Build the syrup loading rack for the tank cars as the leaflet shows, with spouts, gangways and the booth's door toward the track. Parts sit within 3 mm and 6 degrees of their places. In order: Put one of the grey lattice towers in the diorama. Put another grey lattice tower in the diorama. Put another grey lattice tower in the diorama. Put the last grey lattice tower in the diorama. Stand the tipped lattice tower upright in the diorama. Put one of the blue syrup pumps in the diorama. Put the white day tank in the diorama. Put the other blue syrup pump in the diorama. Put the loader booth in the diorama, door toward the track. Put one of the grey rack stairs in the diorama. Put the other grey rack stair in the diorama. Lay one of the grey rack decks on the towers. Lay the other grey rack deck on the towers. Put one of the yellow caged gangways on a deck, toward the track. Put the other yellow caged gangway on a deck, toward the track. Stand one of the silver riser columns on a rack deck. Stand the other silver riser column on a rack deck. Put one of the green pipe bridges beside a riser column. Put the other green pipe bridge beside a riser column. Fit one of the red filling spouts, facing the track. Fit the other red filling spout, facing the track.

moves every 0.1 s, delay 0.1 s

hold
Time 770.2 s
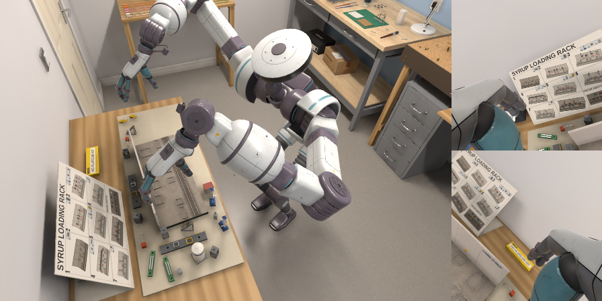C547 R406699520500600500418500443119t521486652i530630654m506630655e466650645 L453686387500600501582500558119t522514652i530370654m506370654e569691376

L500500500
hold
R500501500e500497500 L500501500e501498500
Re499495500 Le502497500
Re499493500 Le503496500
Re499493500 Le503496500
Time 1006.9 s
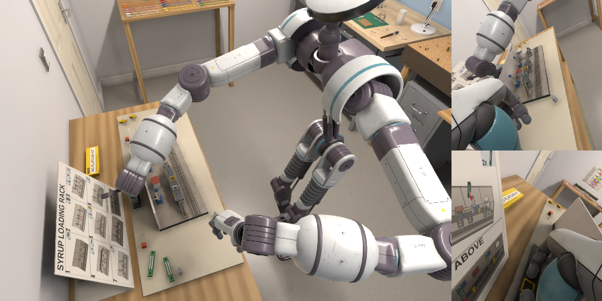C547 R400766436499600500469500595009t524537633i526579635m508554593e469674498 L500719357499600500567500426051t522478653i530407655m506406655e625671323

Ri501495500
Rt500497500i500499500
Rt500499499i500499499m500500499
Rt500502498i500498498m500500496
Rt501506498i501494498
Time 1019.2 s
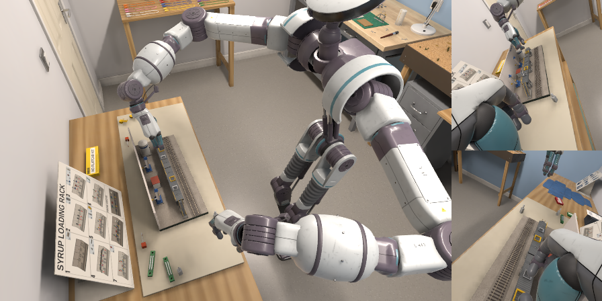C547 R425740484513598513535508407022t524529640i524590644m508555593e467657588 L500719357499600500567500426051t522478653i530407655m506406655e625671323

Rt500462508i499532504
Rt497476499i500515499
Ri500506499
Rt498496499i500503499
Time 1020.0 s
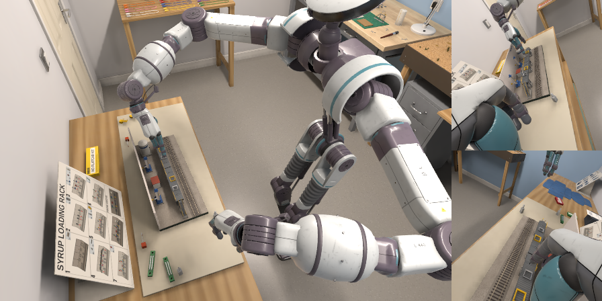C547 R425740484513598513535508407084t521486652i522626654m508555593e467657588 L500719357499600500567500426051t522478653i530407655m506406655e625671323

R499480501500502500500t500507502i500493501
R494471507499506500500t500510501i500491500
R489473515499512500500t500511501i500490500e508486520
R481479525499520501500t500510500i500491499e513486530
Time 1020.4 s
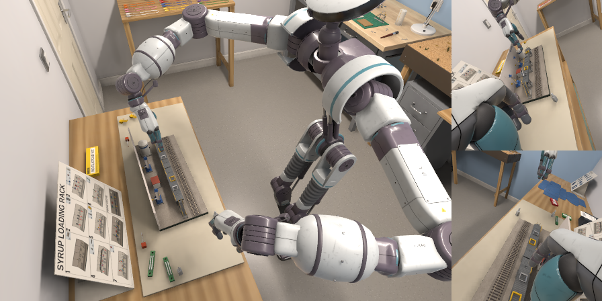C547 R424732486513598512530507405071t522494653i522616655m508555593e468654590 L500719357499600500567500426051t522478653i530407655m506406655e625671323

R476486531498526502500i500490500e517488536
R473494536498530502500t500503498i500490500e520493539
R471497537498531503500t500505499i500489500e522494538
R470500538499532503500t500508500i500490500e522494534
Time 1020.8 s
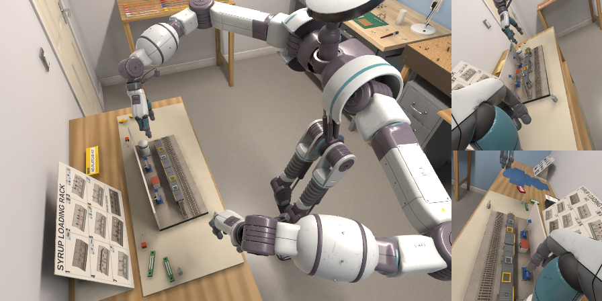C547 R414727498514599505493506400055t522503653i522604655m508555593e475649603 L500719357499600500567500426051t522478653i530407655m506406655e625671323

R470502537499532503500t500510500i500495500e521492531
R471504537499532503500t500511500i500497500e519492527
R472506537500532504500t499500500e518492524
R470504537500533505500t500506500i500491499m500500499e516490520
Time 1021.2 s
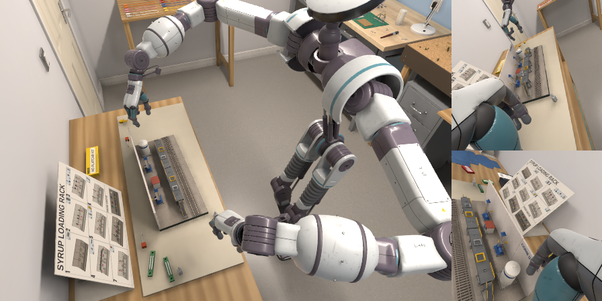C547 R403728513512599499451505413040t522515653i522596655m508555593e483647615 L500719357500600500567500426051t522478653i530407655m506406655e625672323

R471505537500532504500t500501500i499500500m500499500e513490515
R471509538501532504500t500505500m500500501
R470507537502532504500t500504500m500500501
R470509536502533504500i500501500
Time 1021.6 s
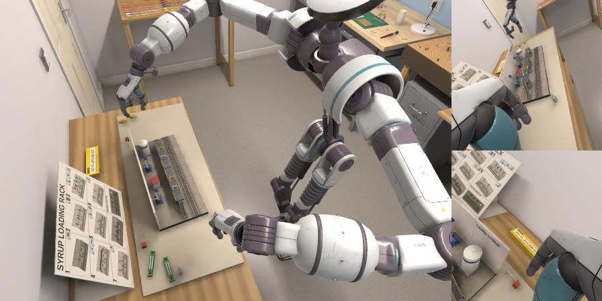C547 R391730528505600495418502443037t521517653i521595655m508554593e488643621 L500719357499600500567500426051t522478653i530407655m506406655e625671323

R471511536502533503500
R471513535503532503500
R471515535504531503500e492503491
R473519532504529503500e490503488
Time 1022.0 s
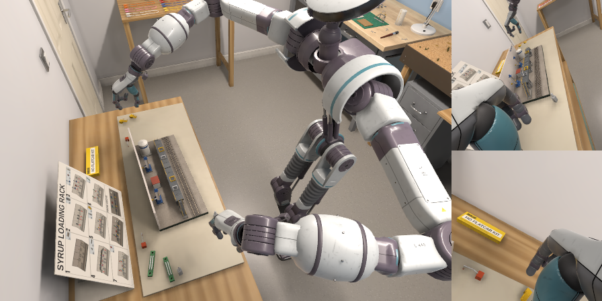C547 R380735543501600496401500484034t521520653i521596655m508554593e489644622 L500719357499600500567500426051t522478653i530407655m506406655e625671323

R475522529503526503500e487507485
R481529522503521502500e487511484
R486534515503515501500e487514484
R492535508502508501500e490514487
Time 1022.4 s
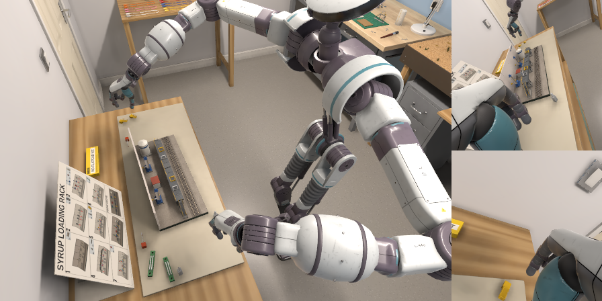C547 R372744555498600500402498517034t521520653i521596655m508554593e485647617 L500719357500600500567500426051t522478653i530407655m506406655e625671323

R497533503e493513490
R500520501501501501500
R500508500
R501502500
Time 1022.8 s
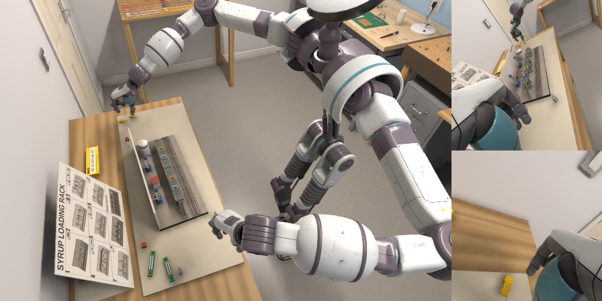C547 R370754556498600501402497522034t521520653i521596655m508554593e482651613 L499719357499600500567500426051t522478653i530407655m506406655e625671323

hold
hold
R494505493
R489511487
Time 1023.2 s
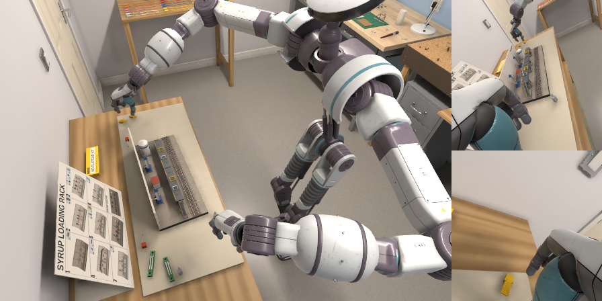C547 R370755556497600501402497522034t521520653i521596655m508554593e481652613 L500719357499600500567500426051t522478653i530407655m506406655e625671324

R489516485500499500500
R492517489
R496515494
R499512497
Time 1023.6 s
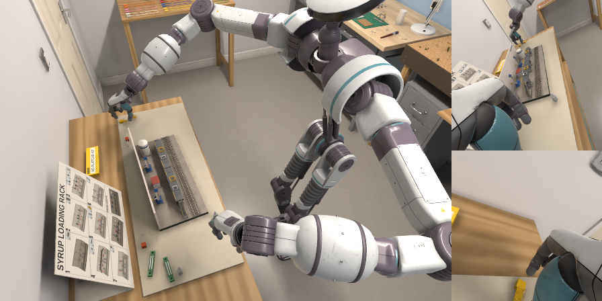C547 R366761551498600502402497521034t521520653i521596655m508554593e477655607 L499719357500600500567500426051t522478653i530407655m506406655e625671324

R500508501
hold
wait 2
Rt500503500i500496500
Rt500504500i500495500
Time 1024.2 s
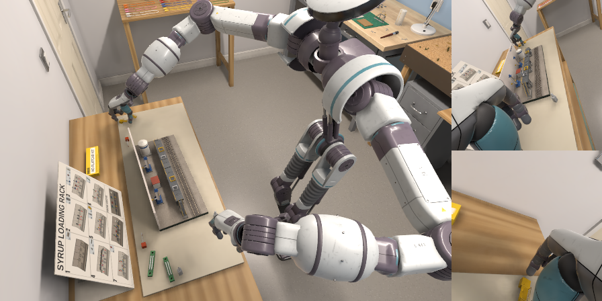C547 R366764551497600501402497521034t521520653i521596655m508554593e477657605 L500719357499600500567500426051t522478653i530407655m506406655e625671324

Rt500504500i501495500
Rt500504500i501495500
Rt500504500i501495500
Rt500504500i500495500
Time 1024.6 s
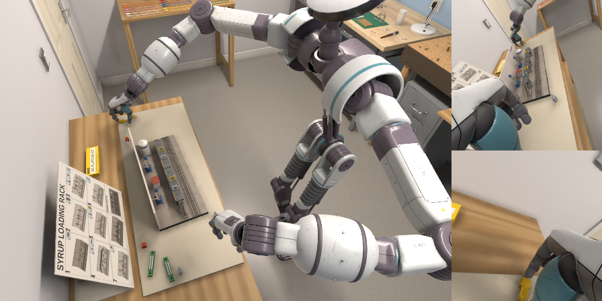C547 R366764551497600501402497521027t522524653i522590655m508554593e477657605 L500719357499600500567500426051t522478653i530407655m506406655e625671324

Rt500504500i500495500
R500499500t499500500i500499500
R500497500t500503499i500496499m500500498
R500494500t500504499m500499496e499494500
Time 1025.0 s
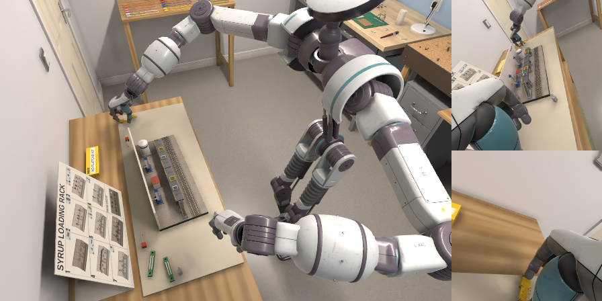C547 R366763551497600501402497521024t521527653i523587655m508554593e477657605 L500719357499600500567500426051t522478653i530407655m506406655e625671324

R500490500t501506499i501495499
R500487500m500500496
R500491500m500500496
R500496500
